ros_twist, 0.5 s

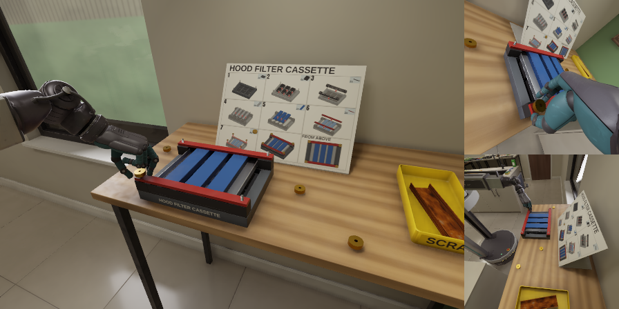R 669 -201 84, 0 0 -100, 41 -91 0, 32, tips 14 24 122, 24 71 124, 6 71 123, -7 28 68, -17 30 61. Base. Camera 173 -515 425, 85 13 -50, 12 -99 -6

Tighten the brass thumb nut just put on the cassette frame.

twist: {linear: {x: -0.001, y: -0.002, z: -0.001}, angular: {x: -0.01, y: 0.02, z: 2.06}}
gripper: {position: 0.033}
thumb: {thumb_x: 0.000, thumb_y: 0.000, thumb_z: 0.000}
index: {index_x: -0.002, index_y: -0.001, index_z: -0.002}
middle: {middle_x: 0.000, middle_y: 0.000, middle_z: 0.000}
ring: {ring_x: -0.001, ring_y: 0.003, ring_z: 0.013}
little: {little_x: -0.001, little_y: 0.003, little_z: 0.010}
cmd_vel: {linear: {x: 0.000, y: 0.000}, angular: {z: 0.000}}
